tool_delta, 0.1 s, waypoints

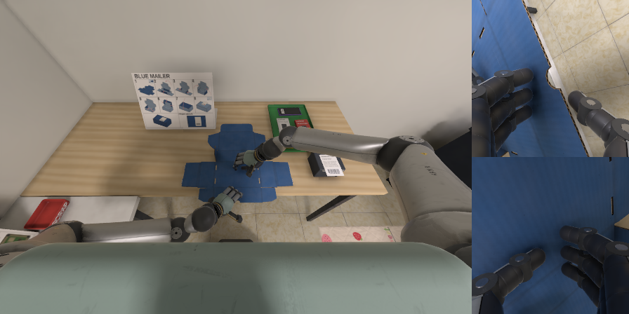R 26 674 398, -49 86 16, -83 -51 24, 15, tips 0 -14 142, 23 19 147, 0 19 147, -23 19 147. L -13 695 242, 39 75 54, -45 67 -60, 37, tips 0 28 145, 23 -27 146, 0 -27 146, -23 -27 146. Base. Head 0 56. Camera 697, 0 83 56, 100 0 0

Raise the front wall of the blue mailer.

R501486516501500500538t500463506i500500500m500500500r500500500 L495493493500500500488t500493500i500506500m500506500r500506500 B500500500 E496499
